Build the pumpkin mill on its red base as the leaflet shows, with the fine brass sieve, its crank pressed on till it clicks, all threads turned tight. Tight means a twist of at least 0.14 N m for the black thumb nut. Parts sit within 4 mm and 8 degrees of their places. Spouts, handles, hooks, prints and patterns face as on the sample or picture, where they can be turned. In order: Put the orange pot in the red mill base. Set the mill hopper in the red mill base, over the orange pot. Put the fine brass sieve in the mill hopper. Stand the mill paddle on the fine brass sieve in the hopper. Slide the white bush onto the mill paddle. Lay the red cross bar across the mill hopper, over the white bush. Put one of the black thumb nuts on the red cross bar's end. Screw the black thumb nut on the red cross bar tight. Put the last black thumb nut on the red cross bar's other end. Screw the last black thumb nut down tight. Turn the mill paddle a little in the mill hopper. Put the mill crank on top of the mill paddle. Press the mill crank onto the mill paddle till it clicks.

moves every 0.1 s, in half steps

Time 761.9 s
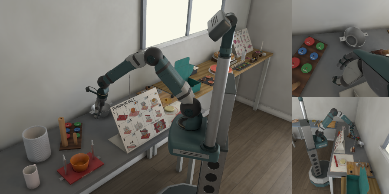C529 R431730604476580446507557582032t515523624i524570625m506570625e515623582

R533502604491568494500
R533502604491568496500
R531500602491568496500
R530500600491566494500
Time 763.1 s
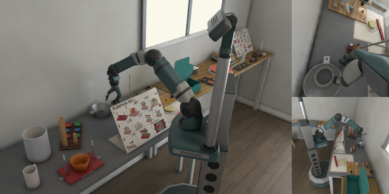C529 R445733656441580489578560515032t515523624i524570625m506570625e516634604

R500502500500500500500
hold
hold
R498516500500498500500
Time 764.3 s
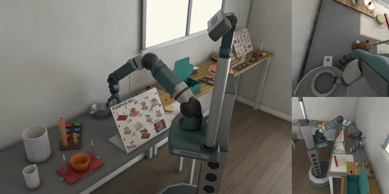C529 R445749656441580489578560515032t515523624i524570625m506570625e512641607

R500506500
hold
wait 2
Rt500505500i500496500m500496500
hold
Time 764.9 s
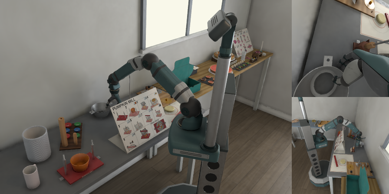C529 R445749656441580489578560515029t515525624i524569625m506569625e511641607

Ri500496500m500496500
Rt500503500i500496500m500496500
Rt500503500i500496500m500496500
Rt500503500i500496500m500496500
Rt500503500i500496500m500496500
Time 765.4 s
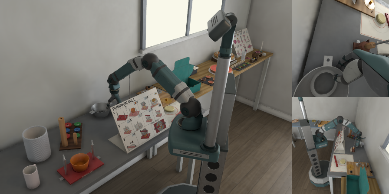C529 R445749656441580489578560515018t516530624i524563625m506563625e511641607

Rt499503500i500496500m500496500
Rt499503500i500496500m500496500
Rt500503500i500496500m500496500
Rt500504500i500496500m500496500
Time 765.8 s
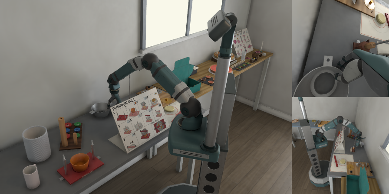C529 R445749656441580489578560515009t515533624i524558625m506558625e511641607

Rt500504500i500496500m500495500
Rt500504500i500495500m500495500
Rt500504500i500495500m500495500
Rt500504500i500495500m500501500
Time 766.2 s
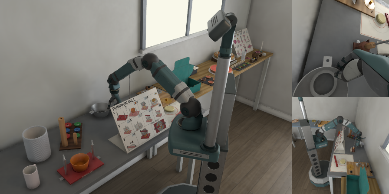C529 R445749656441580489578560515001t515537624i524553626m506553626e511641607

Rt500502500i500498500
Rt501514495i498493497m499492496
Rt503528486i496486493m499484492
Rt506538477i495480489m498480488
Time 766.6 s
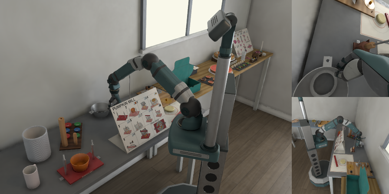C529 R445749656441580489578560515000t514540624i523551625m503551624e511641607

Rt506537478i495481490m500482489
hold
hold
R500496500
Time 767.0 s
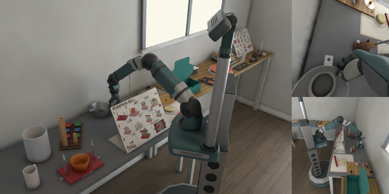C529 R445749656441580489579560515000t515541623i523551625m505551624e511641607

R500486500
R500472500
R500452498500498500500
R499434494500494502500
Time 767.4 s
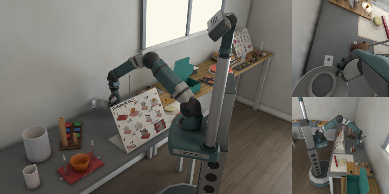C529 R445743656441580488579560515000t515541623i523551625m505551624e513638606

R494418479502486502500
R489412459502476502500
R481426440502462502500
R477448427502454502500
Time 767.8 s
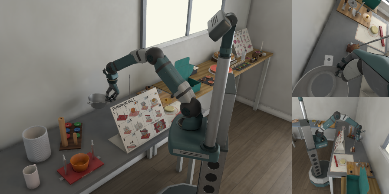C529 R442725646444579476572561533000t515541623i523551625m505551624e517629599

R476468423503450504500
R476478421503448504500
R474482421503448504500
R474484421503448504500
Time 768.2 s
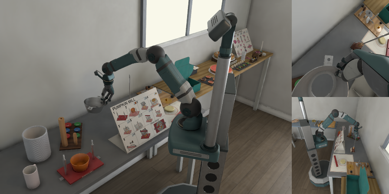C529 R437721628455579458553561559000t515541623i523551625m505551624e518624591

R474486421503450504500
R474484421503450504500
R474482421504448501500
R474484421504448501500
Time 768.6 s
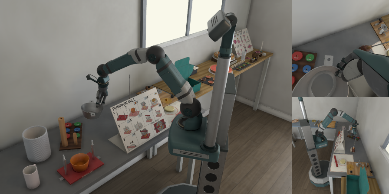C529 R432717610473580446525560576000t515541623i523551625m505551624e517622584

R474484421505450503500
R474484421505450503500
R473484419505450503500
R471484420505450503500
